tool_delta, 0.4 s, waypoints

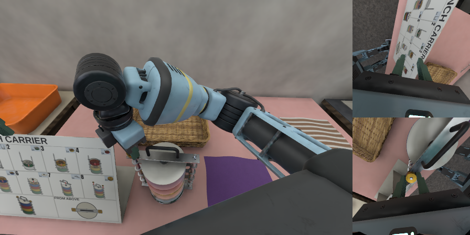R -121 327 195, -1 100 0, 73 1 -68, 27. L -375 239 170, 0 100 0, -7 0 100, 32. Base. Head -18 46. Camera 1370, 0 72 70, 100 0 0

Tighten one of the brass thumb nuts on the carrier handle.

R500500500500500500515 B500500500
